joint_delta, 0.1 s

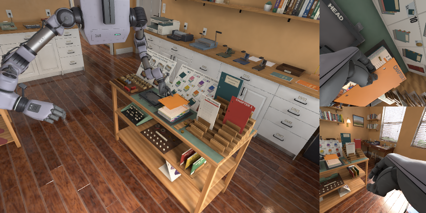R joints 10 54 92 109 -79 -32, 448 -372 319, -22 54 -81, 74 64 23, 13, tips 15 33 124, 22 61 125, 5 61 125, -11 40 66, -27 38 59. L joints -49 22 105 -23 -19 -129, 246 427 109, 96 18 -20, 20 2 98, 0, tips 15 -41 123, 21 -51 125, 5 -51 125, -12 -43 55, -28 -40 51. Torso joints 628. Base. Camera 1238 -385 867, -67 48 -56, 53 84 8

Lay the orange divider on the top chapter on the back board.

R468569449546517454501t500500500i500501500m500500500r500500500l500500500 L518488464520522479500t505468482i498520490m500516490r500500500l500500500 B500500500
